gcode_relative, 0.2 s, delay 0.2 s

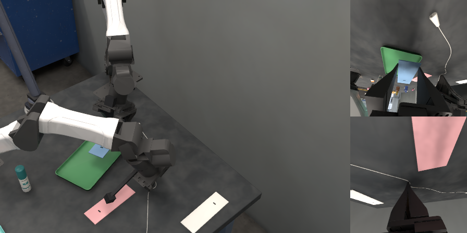R 491 31 14, 3 45 -90, -100 5 0, 0. L 276 109 74, 12 -43 -89, 96 28 0, 49. Camera 993 -470 997, -46 55 -69, 74 67 4

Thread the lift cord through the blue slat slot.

T1 G91 G1 X0.3 Y0.1 Z0.8
T2 G91 G1 X0.0 Y0.0 Z0.0 A0.0 B0.0 C0.0 S38.7
